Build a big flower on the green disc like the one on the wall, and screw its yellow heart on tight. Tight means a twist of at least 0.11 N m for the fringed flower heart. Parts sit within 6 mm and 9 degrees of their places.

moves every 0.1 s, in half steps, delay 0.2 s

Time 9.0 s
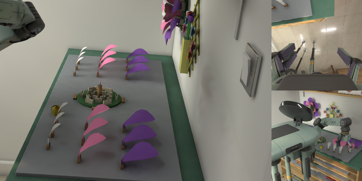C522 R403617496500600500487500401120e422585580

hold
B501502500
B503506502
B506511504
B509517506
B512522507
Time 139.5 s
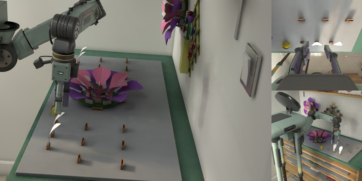C522 R455641552495600500501500400048e466586641

R500524500500500500486e514532496
hold
hold
R500496500
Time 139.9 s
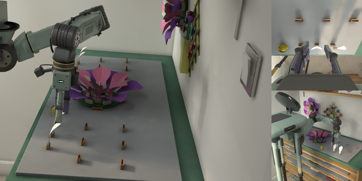C522 R455648552494600500501500400046e470595641

hold
R500496500
R500496500
hold
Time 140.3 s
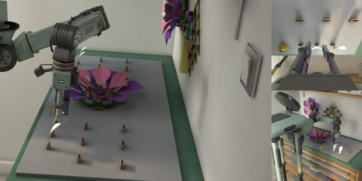C522 R455647552494600500501500400035e471595641

hold
R500486500
R500468500
R500440500
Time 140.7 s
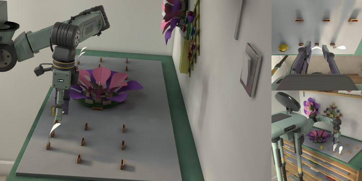C522 R455647552494600500501500400035e470595641

R500418502500502500500
R506410512500506500500
R511418526500512500500e484472514
R525442553500524498500
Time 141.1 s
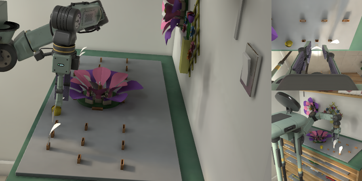C522 R455630553494600500499500400035e468589640

R536468579500534498500
R548488603500544498500
R552498613500550498500e484534592
R554500619502554496500e464516605
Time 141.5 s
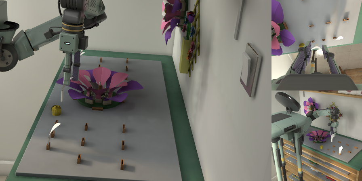C522 R461621565495600500481499402035e467590648

R554500621502554496500e440490607
R554502621500554498500e432490603
R554502621500552498500e432498593
R550500613500550498500e438502577
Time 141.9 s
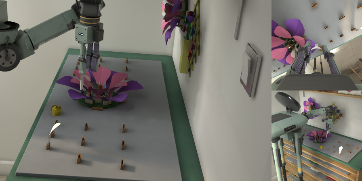C522 R472621590498600501445500417035e460594669

R550504607500548498500e439502567
R538514583500538498500e453506549
R527528561500528498500e469518537
R515542532500514498500e477512526
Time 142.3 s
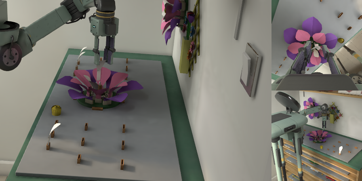C522 R483622615499600500418500443035e444595689

R506552512500506498500e478498518
R502542502e486496510
R500528500
hold
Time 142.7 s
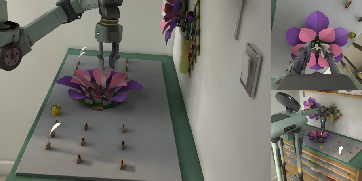C522 R485631619500600500414500449035e440596693

R500504500
R500500500
hold
R500502500
R498514500502500502500
R496528500504500504500
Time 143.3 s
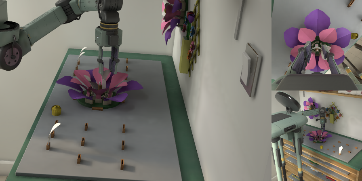C522 R486633619501600500414500449035e440597694

R496532498
R498528498
R500522500
R500518502
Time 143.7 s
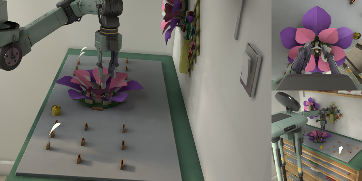C522 R485638619499600502414500449035e441599694

R500518500e498502502
R500518500
R500516500
R500512500
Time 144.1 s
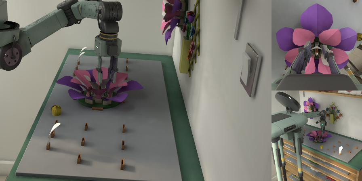C522 R485643619499600502414500449035e441601694

R500506500
hold
R500502500
hold
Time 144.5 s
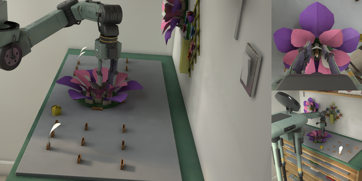C522 R485645619499600502414500449035e441601695

R500502500502500500504
hold
R500498500500500500500
R500486500
R500472500
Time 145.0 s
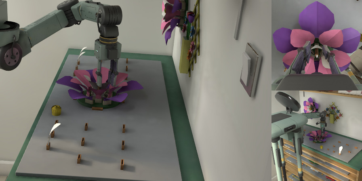C522 R485645619499600502414500449039e441601694

R500464500
R500464498
R496476486500494500500
R489490468500488500509e508478482
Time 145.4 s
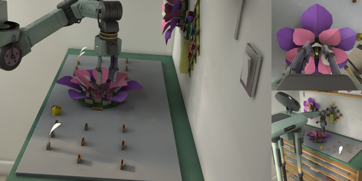C522 R485640619499600502414500449039e441599694

R479500440500480500500e517468468
R470500413502470500500e529458451
R460500387502462502500e553472431
R455500369500454502500e568484413
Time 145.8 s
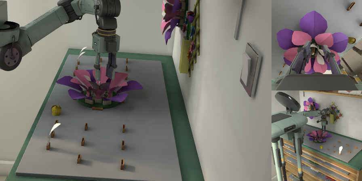C522 R483637612499600502419500442039e443595690

R455502365500452502500e574500403
R453502365500452500500e576510392
R453504361498452500500e568510383
R453506361498452502500e557508377
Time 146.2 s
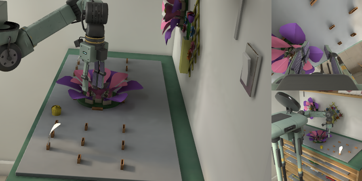C522 R472637583497600503444501417048e460591666

R453508363498452502500e549516369
R455510367498454500500e533510371
R458510377498458500500e522514380
R464508393498462500500e514518394
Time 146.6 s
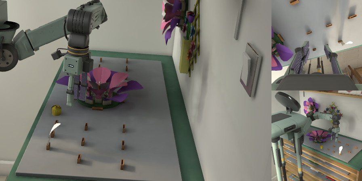C522 R463638557496600502471501404048e468592645

R477506428498474502500
R487504456498484502500
R494502480498492500500
hold
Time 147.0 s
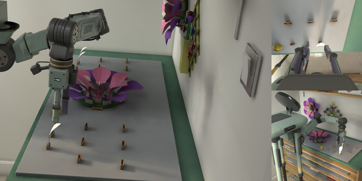C522 R455640534494600501499501400048e471594621

hold
hold
R502520500
R504538500500500502500
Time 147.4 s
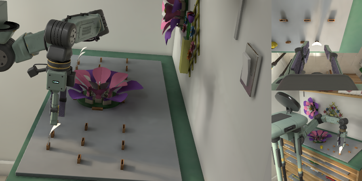C522 R455640533495600500501500400048e471594621

R504540500
R502528500498500502487
R498512500498500500500
hold
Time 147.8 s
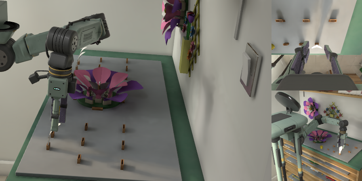C522 R455646533494600500501500400048e473598621

R500496500
R502496500
R500494500
hold
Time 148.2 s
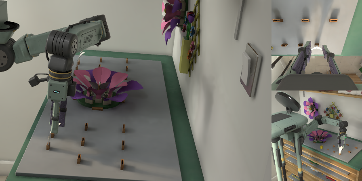C522 R455648533494600499501500400035e473598622

R500496500
hold
hold
hold
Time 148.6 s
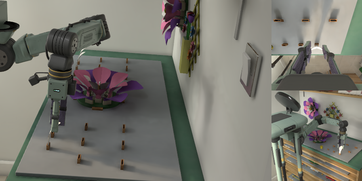C522 R455647533494600499501500400035e473598622

R500488500
R500472500
R500446500e488470496
R500424502e484460496
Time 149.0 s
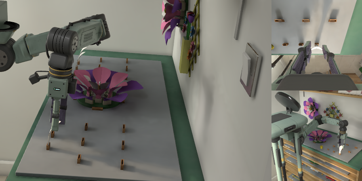C522 R455645533494600499501500400035e473598622

R504410514e482458504
R511410530
R523424558
R532446585502500498500
